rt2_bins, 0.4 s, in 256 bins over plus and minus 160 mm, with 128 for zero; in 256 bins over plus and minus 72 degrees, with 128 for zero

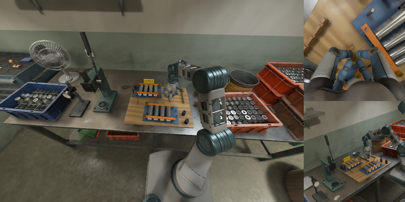R 603 68 910, 1 0 -100, -4 100 0, 20, tips 0 -18 156, 19 0 157, 0 21 157, -20 0 157. Base. Head 4 50. Camera 17 169 1543, 64 5 -77, 8 -100 0

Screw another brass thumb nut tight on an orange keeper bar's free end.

0 90 110 140 128 129 196 247 128 128 128 128 128 128 128 128 128 128 128 128 128 128 128 128 128
